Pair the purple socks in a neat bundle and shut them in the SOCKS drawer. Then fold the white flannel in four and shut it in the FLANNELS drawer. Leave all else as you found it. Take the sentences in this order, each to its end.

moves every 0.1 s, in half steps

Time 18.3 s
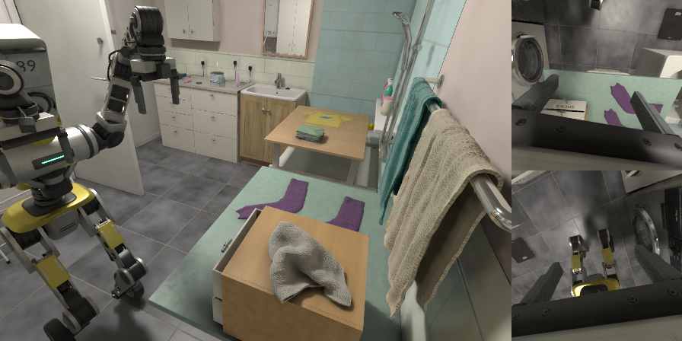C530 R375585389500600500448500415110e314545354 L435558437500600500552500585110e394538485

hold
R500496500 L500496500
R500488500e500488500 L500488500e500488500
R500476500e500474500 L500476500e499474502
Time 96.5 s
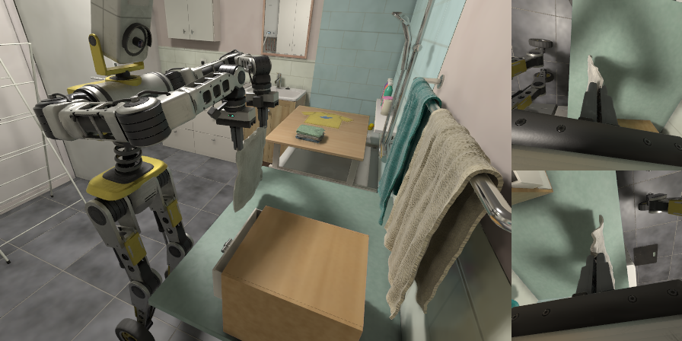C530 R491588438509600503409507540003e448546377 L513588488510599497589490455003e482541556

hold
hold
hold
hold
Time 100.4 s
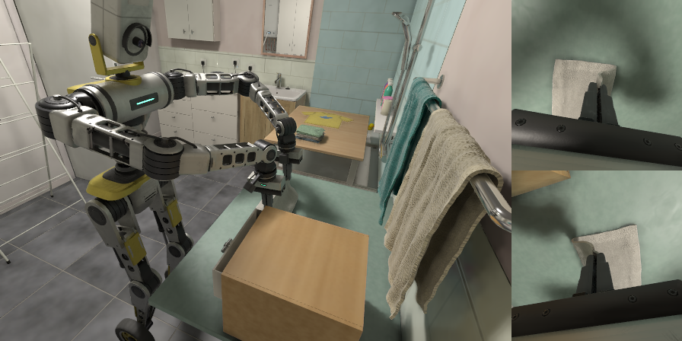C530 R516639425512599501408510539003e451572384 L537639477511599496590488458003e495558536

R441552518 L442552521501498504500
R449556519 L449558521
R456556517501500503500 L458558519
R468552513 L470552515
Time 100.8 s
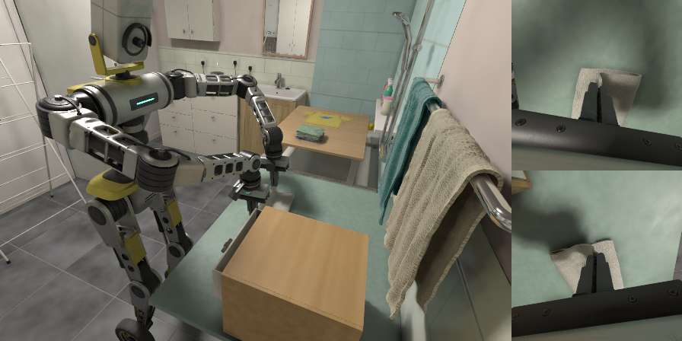C530 R505650429510599501408509539003e448578381 L526650481510599497590490458003e493563540

R481548506 L480546510
R490538503 L490540505
R493528502500500500513 L495530503501500498513
R493512502 L495512503
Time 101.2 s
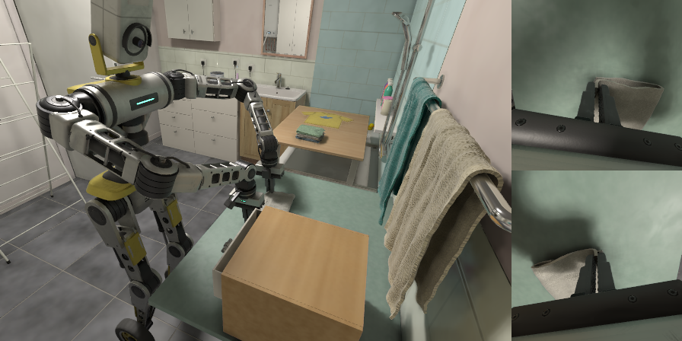C530 R502658430510599501408509539016e447582382 L524659482510599497590490458016e493567540

R488496504500500500507 L486494504500500500507
R485468508 L483468507e494478519
R484446509500500500503 L483448507500500500503e491468527
R485446508 L485446506e493468521
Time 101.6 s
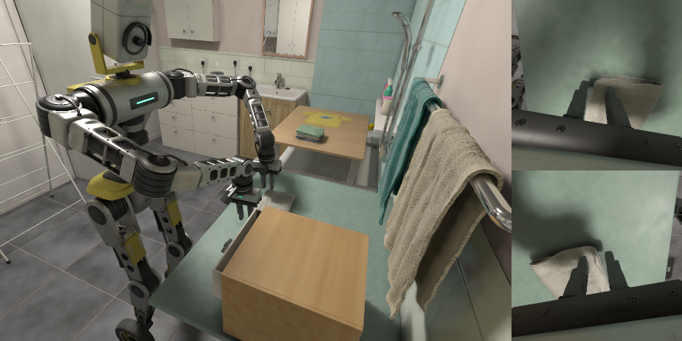C530 R499653432510599501408509539026e446579379 L521653483510599497590489458026e492563544

R489458502500498500503 L489460502500504500503e492482518
R493470489498490499500 L497476490502516501500e499492502
R494478473494480500506 L501492479503530503506e510494482
R489476450492466499500 L505500468503544503500
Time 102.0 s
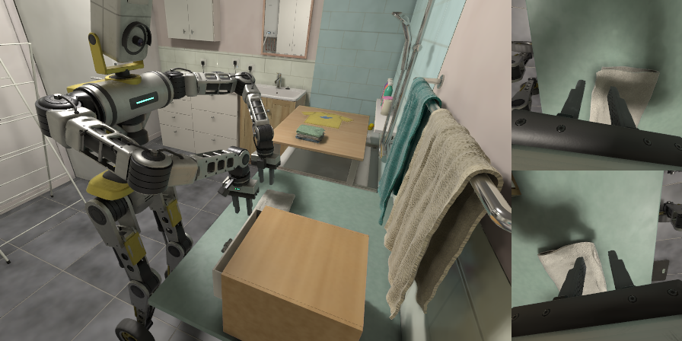C530 R497646429511599500406510532035e446575375 L519648482509600497585490448035e492560544

R488464437490452499506 L507498460504552501505
R488460430487448500500 L506498458504556501500
R486464430487448500506 L504500457504558501505
R486464430487448500500 L506500458503558503500
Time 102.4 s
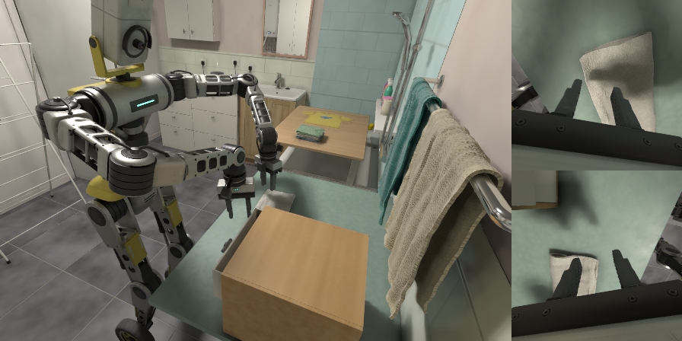C530 R494639417512599496401512501047e441569365 L520647474507600496562493422045e495561536

R486464430487446500506 L505500460504556501505
R488462430487446500500e462460456 L505500460504556501500
R488462428487446500506 L505500460504558501505
R486464428486448497500 L506500458503558503500
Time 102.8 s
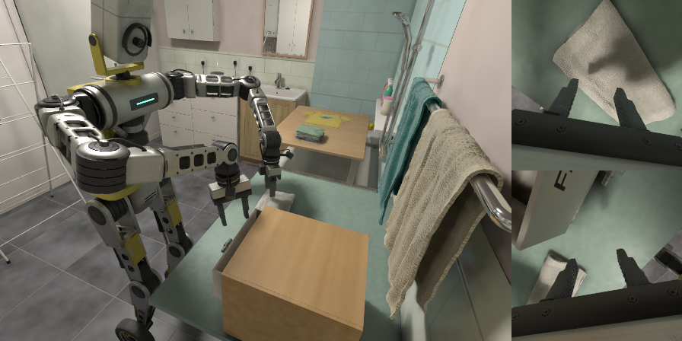C530 R491630400515599492410511457059e432561355 L521647464503600497520496402055e497561527

R486466430485448499506 L504502457503556503506
R488462430487448500500 L504500457504556501500
R486462430487446500506 L505500460502556501503
R486462430487446500500 L505500466502550501500
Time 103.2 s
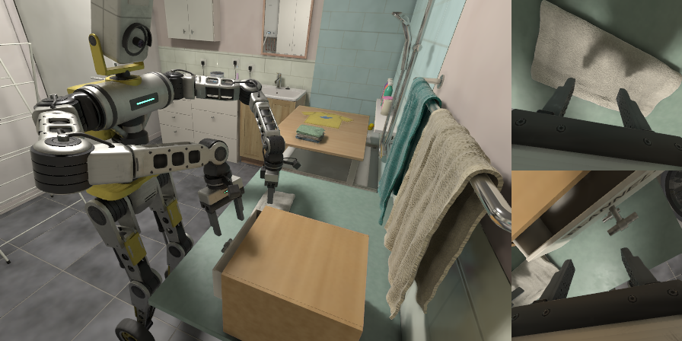C530 R488622385520598490434506425071e422556347 L522648456501600499479499402064e499563518

R487464432487450500503 L503500473502540501500
R491472446490460499500 L501500484502522501500
R494480462494472500500
R498490482496484501500
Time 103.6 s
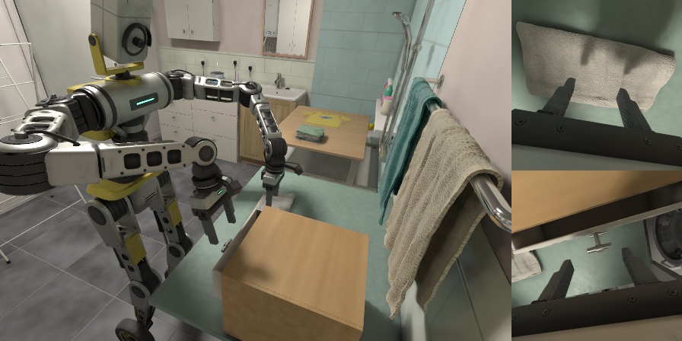C530 R486616374523597490459500409074e412553342 L523647452500600500461500408064e499564513

R500496494
L500500500500500500500
L500500500
R500502500 L500502500
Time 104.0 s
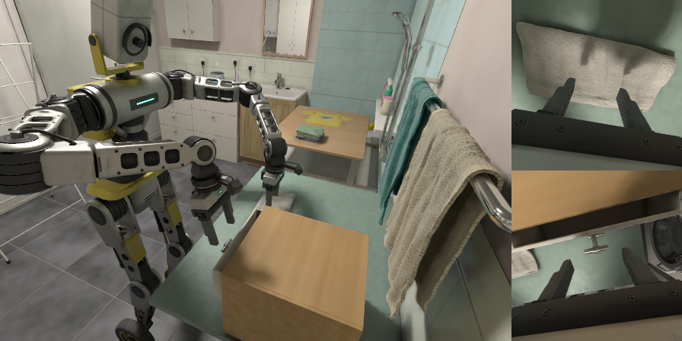C530 R486616373524597489461499408074e412553341 L523648452500600500461500408064e499564513

R502510501 L499512497
R503520499 L498526493
R504528495 L496542488
R506532496 L496550488
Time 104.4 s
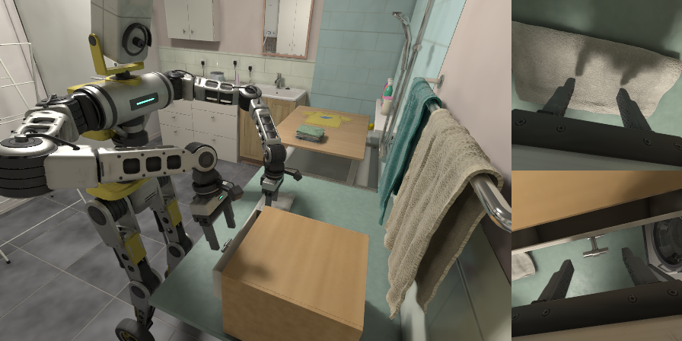C530 R486620372524597489461499408074e412554342 L522654450500600500461500408064e498567511

R506534496503500499500 L496544492
R505532497 L499532496
R504528495 L501524498
R505522497500500500478 L500520500500500500490
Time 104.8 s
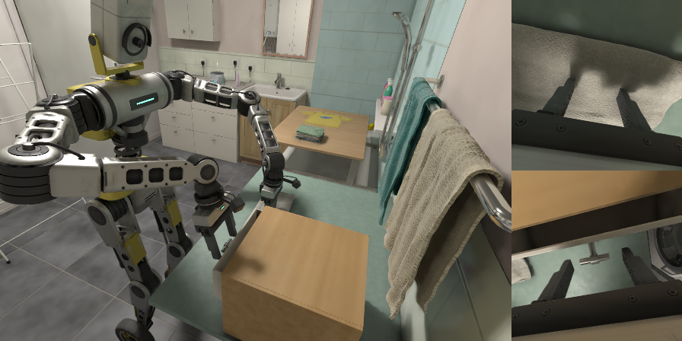C530 R487626371524597490461501408073e413557342 L522660449500600500461500408064e498571508

R503514499 L499514502500500500490
R503506499500500500470 L497516501500500500490
R500504494 L497516503500500500490
L494516504500500500490
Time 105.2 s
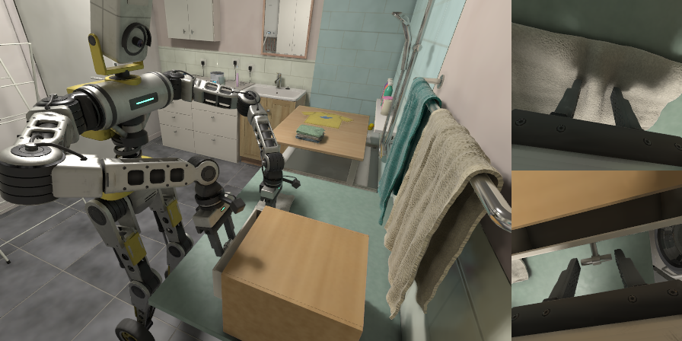C530 R488627372524597491461501408053e414558342 L522660449501600499461500408041e498572508

L494516506501500503490
L494516506501500503490
L494516506501500503490
L492516506501500503490
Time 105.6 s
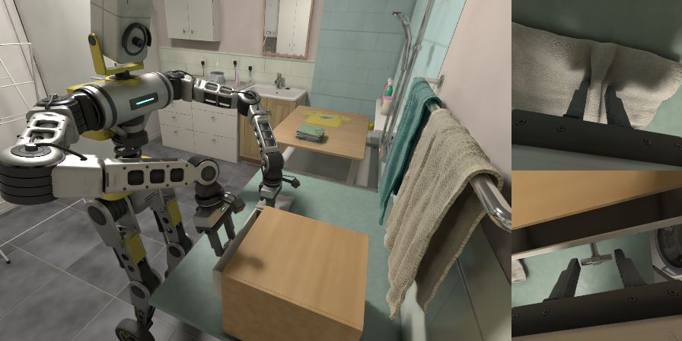C530 R488627372524596491461501408053e414558342 L522660449501600499461499408023e498571509

L492516506501500503490
L492518506501500503490
L492518506503500503491
L492518506503500503492
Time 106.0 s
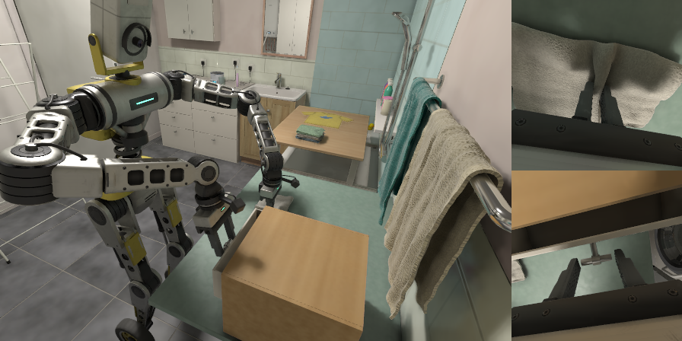C530 R488627372524597491461501408053e414558342 L521660449501600499461499408011e498571509

L492518504501500503494
L492518504501500503494
L494518504503502503494
L494518504503502503495
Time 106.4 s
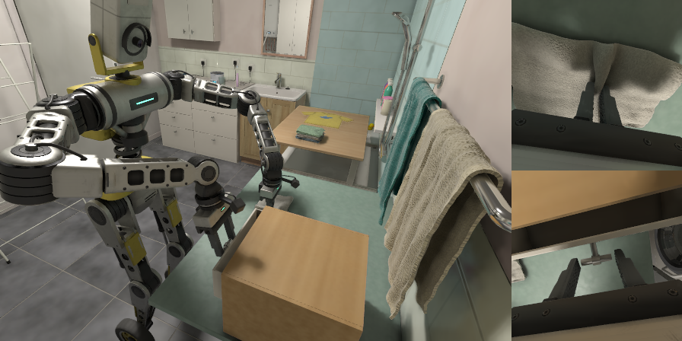C530 R488627372524596491461501408053e414558342 L521660449501600499461499408010e498571509

hold
R497504495 L494514504
R485504501 L494500504
R465504509 L494480504
R433504522499502502500 L497442501
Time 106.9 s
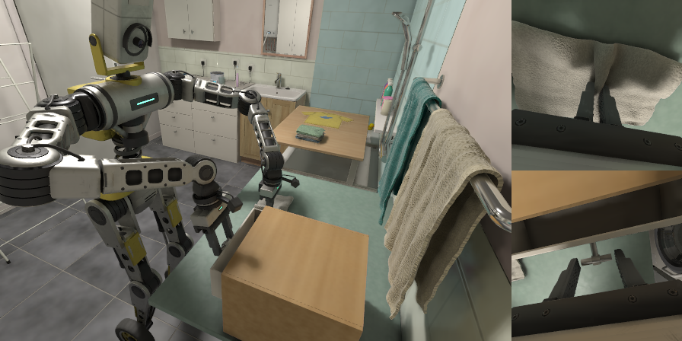C530 R486627373525596490461501408053e412558341 L521659450500600500461500408009e498570510

R409504532 L501408498
R396506539 L501390496
R396506539 L499388496500500500500
R396506539 L494390487497500501500
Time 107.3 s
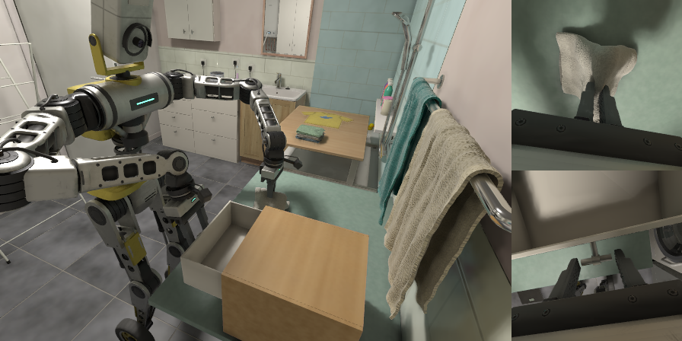C530 R467627381526596490461501408053e402558338 L521637449500600499461499408009e499559514

R401506538 L484394478495500503500
R418506529 L474398466492500504500
R442506521 L466402457490500503500
R469506511 L462408451490500505500
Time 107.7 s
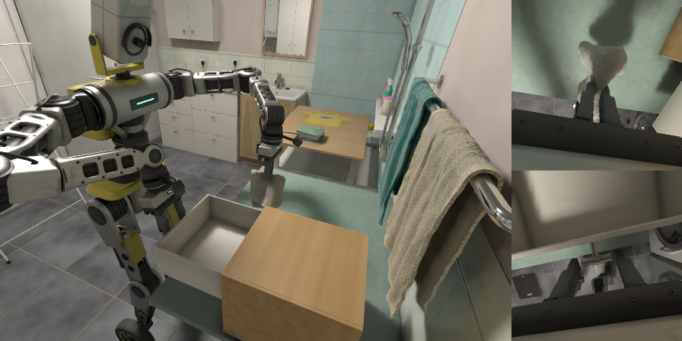C530 R451627388526596490461501408053e395560336 L516615443498600494461494408009e498550515

R486504504 L458410448489500507500
L459410446489500507500
L459408446488502504500
L459410446488502504500
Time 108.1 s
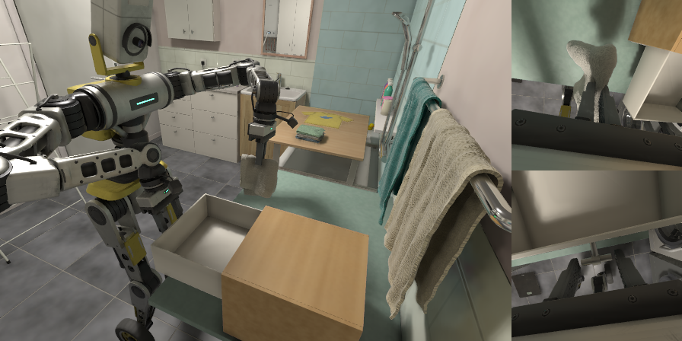C530 R450627388525596490461501408053e395560336 L508598433494599487462486409008e497542510

L456414443487500506500
L453428431487500506500
L452444418488500504500
L451466407488500504500
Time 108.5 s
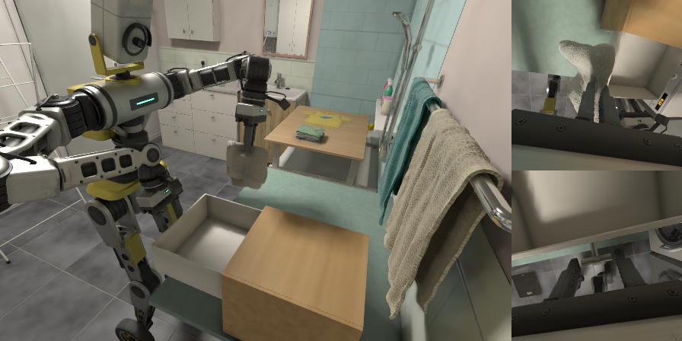C530 R450627388525596490461501408053e395560336 L498580417491597478462476411008e495537501

L449484400488500504500
L452502399488500504500
L452512397488500504500
L454524400487500506500
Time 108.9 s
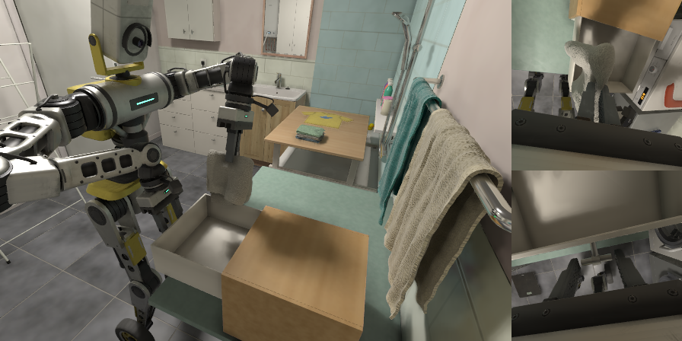C530 R450627388525596490461500408053e395560336 L487579396487595470463468413008e490537484

L455534402485500506500
L460546406484500505500
L463554409484500505500
L467562417485500506500
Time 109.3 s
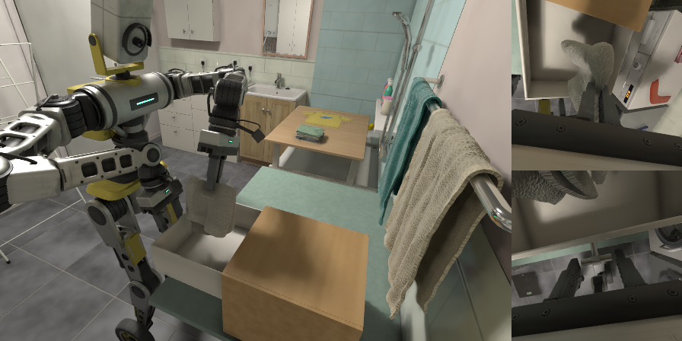C530 R450627388525596490461500408053e395560336 L478588376483591461465458417008e484545469

L471566429486500504500
L481570451490500503500
L491572476
L507566511505500497500
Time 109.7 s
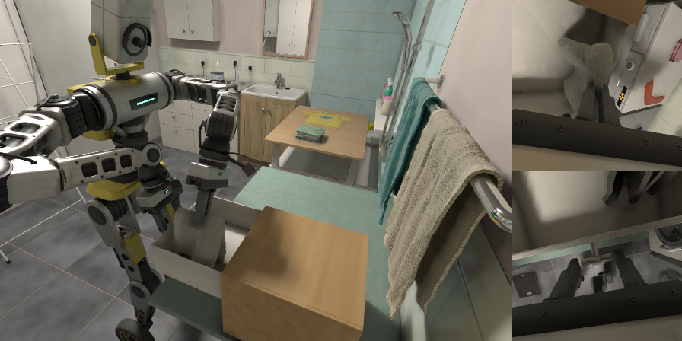C530 R450627388525596490461500408053e395560336 L473601365481588456466452419008e479554461

L518558540513500494500
L525554557518500491500
L526554560520500490500
L526554560525500489500
